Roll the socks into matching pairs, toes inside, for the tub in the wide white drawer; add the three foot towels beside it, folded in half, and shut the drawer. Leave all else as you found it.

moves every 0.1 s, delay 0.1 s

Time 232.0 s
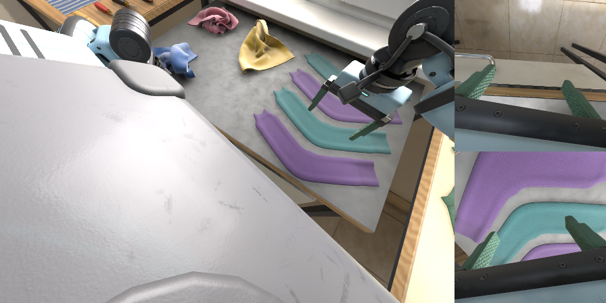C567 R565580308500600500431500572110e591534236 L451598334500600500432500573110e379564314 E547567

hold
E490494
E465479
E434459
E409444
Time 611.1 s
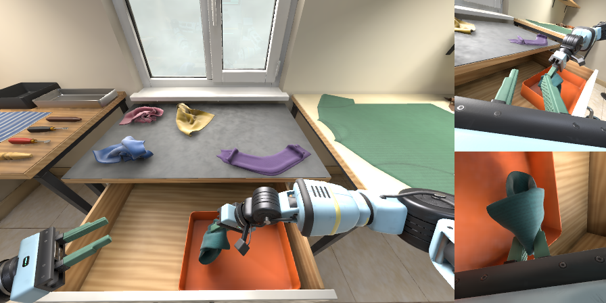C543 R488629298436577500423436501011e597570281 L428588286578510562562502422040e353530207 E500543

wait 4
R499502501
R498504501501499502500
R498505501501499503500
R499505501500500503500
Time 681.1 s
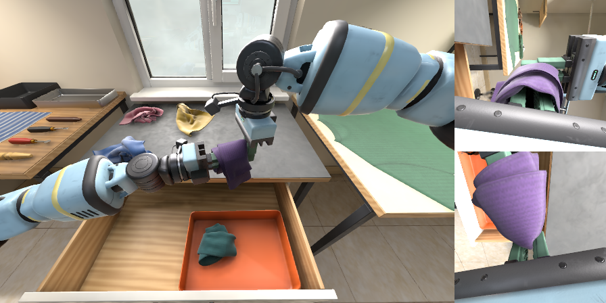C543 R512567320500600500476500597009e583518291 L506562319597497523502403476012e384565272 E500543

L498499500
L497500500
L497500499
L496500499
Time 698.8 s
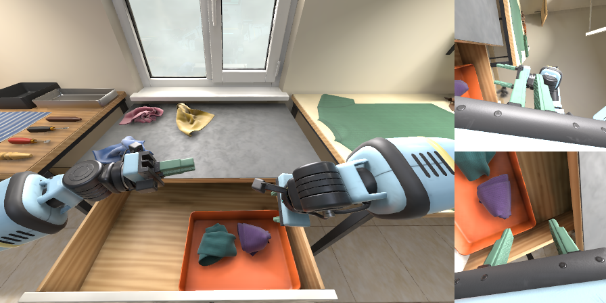C543 R534602305494594533505467594060e612531279 L477564313597500523509407464016e366564250 E500543

R502491503498502509500 L491502506514500509500
R502492503498502510500 L491503505514500509504
R502491504499502510500 L490502505514501509500
R502490504499502509500 L490502505514501509500
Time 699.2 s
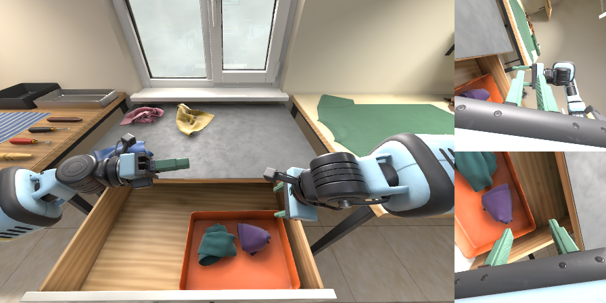C543 R535599307481593531512471595060e619532273 L473565316597508523520418446020e365562250 E500543

R502490504498502509500 L490502505514501508500
R502490503498503510500 L490501506514500508503
R502490503499503510500 L491502506514501508500
R503490503499502510500 L491502505514502509500
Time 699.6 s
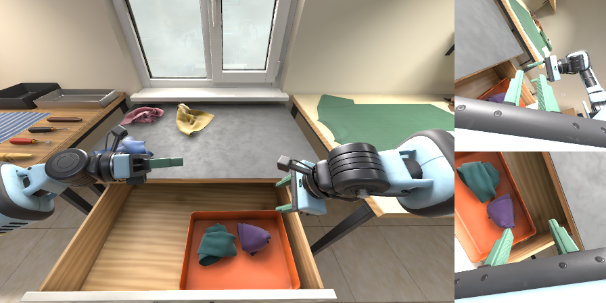C543 R536595308469590530520476595060e625533267 L469566318595516525529435430023e363559249 E500543

R503490504499502510500 L491502505514502509500
R502491504498502509500 L491502505514503509503
R502491504498502509500 L490502505513504508500e498494501
R502490504499502510500e509500487 L490502505513505508500
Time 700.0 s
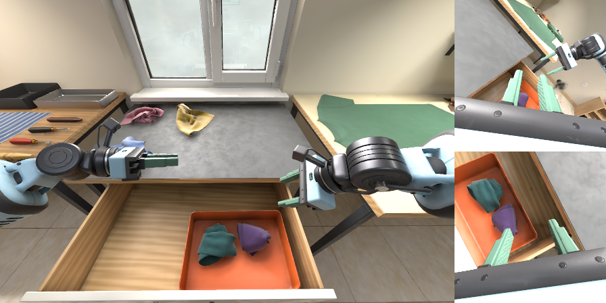C543 R537590310457586529526481595060e630534261 L465567321594523526534456417026e363558249 E500543

R503489503499503510500e508500487 L490501505513504509500
R503489504499503509500 L490501505513504509504
R502490504498502509500 L490502505513504509500
R502490504498502510500 L491502505513504509500
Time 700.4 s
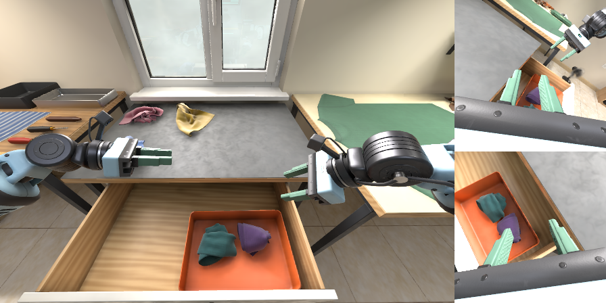C543 R538585311446579529532487594060e633534255 L460566322592530525533478408030e362555249 E500543

R503490503499502510500 L491502505513504509500
R503490503499502509500 L490502505514504509503
R502491504499502508500 L490501506513505509500
R502492504499502508500 L490502505512506509500
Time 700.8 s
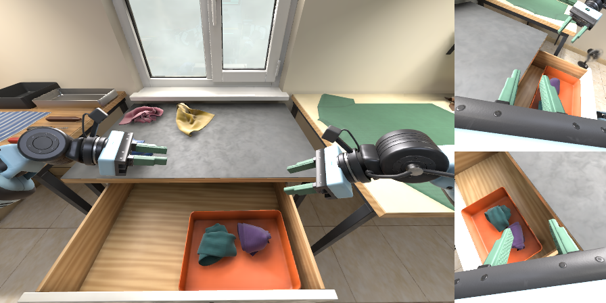C543 R539580312436571529536494593060e636536250 L456567325589537527528502404033e362554248 E500543

R502493502499502506500 L491502505512506508500
R501495501499501504500 L490502505512507508504
R500497501 L490502505512507509500
R500499501500500501500 L490501505512507509500
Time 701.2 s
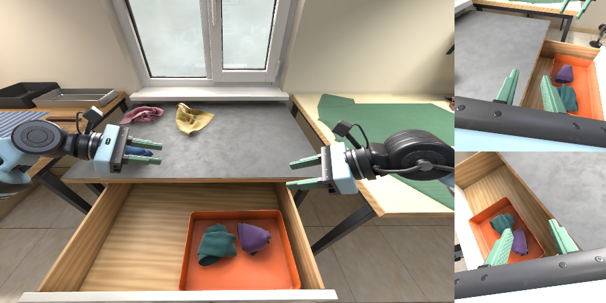C543 R540577313431566530539499592060e637537248 L452568327586544526517523404037e362553249 E500543

R500500500 L490501505512507509500
L490502505512508509503
L490502505512508509500
L490502505511507509500
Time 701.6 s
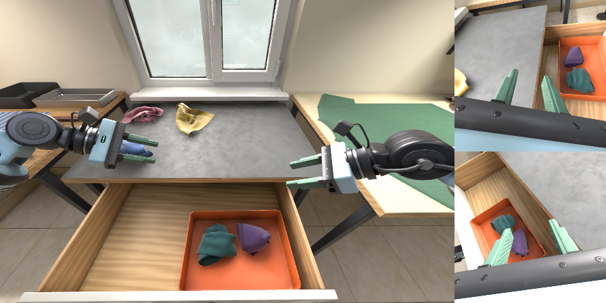C543 R540577314430565530539499592060e637537248 L447568329582551526502542409040e362553250 E500543

L490502505511507509500
L490501505512507509504
L490501505512508509500
L490502505511509508500
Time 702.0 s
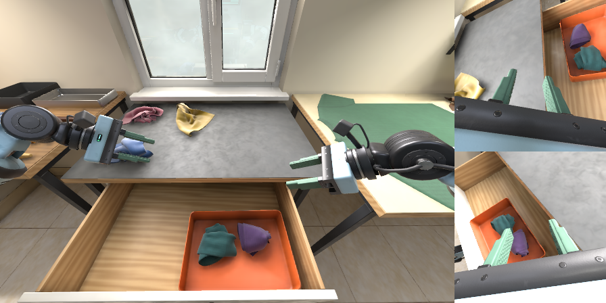C543 R540577314430565530539499592060e637537248 L442569331577558527483559421044e363552251 E500543

L490502505510510508500e502496504
L490502505509510509503
L490501505509510509500
L490502504509510509500
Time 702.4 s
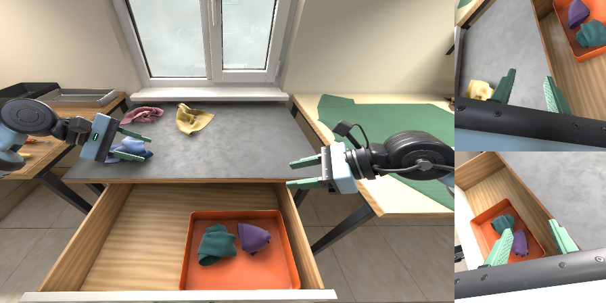C543 R540577314430565530539499592060e637537248 L438570333574563525467566432047e364552253 E500543

L489501505510510509500
L490501505510510508504
L490502505510510508500
L490502505509510509500
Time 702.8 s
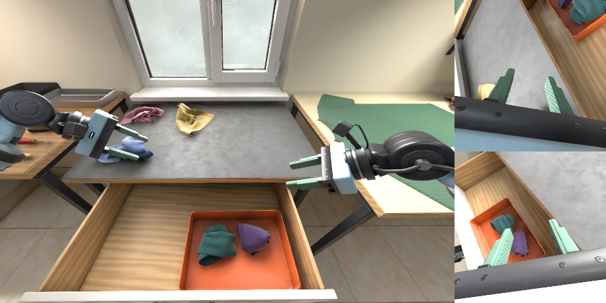C543 R540577314430565530539499592060e637537248 L434571335569569524448569449051e365551255 E500543

L490501505508509508500
L491501504508508507500
L493501503506507506500
L495501503504505504500
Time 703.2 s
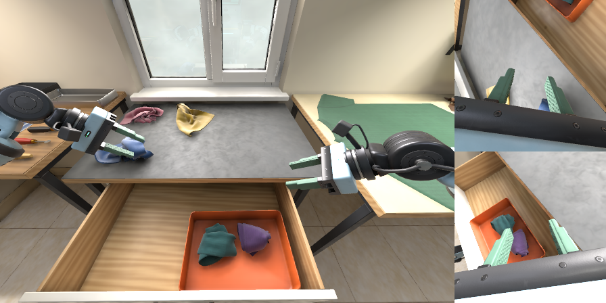C543 R540577314430565530539499592060e637537248 L429572337563574524434568467051e365551256 E500543

L498500502502502502500
hold
hold
hold
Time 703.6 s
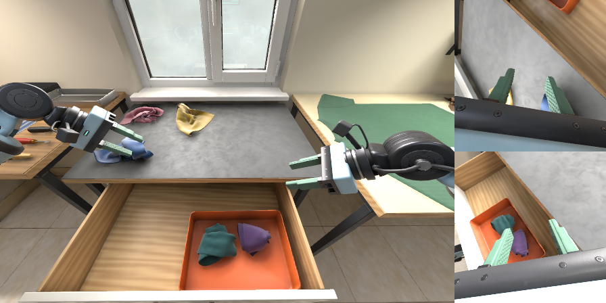C543 R540577314430565530539499592060e637537248 L428572338561575524430566472051e366550257 E500543

B500501500
B501504500
B501508500
L499501500 B502513500
B503517500
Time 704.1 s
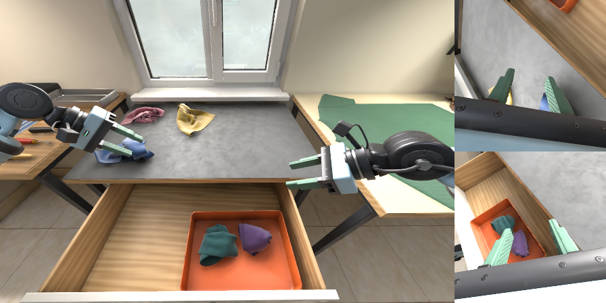C543 R540577314430565530539499592060e637537248 L428572338561575524430566472051e365550256 E500543

B503521500
B503524501
B504527501
B505530500
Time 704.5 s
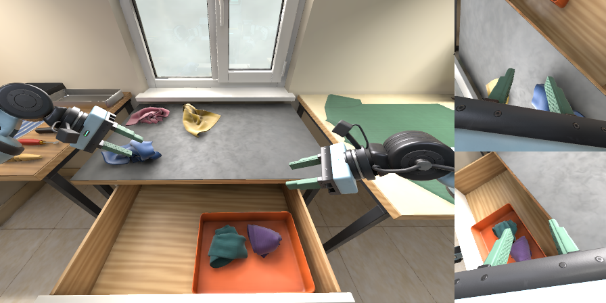C543 R540577314430565530539499592060e637537248 L428572338561575524430566472051e365551256 E500543

B505532500
B505534501
B506536501
B506537500
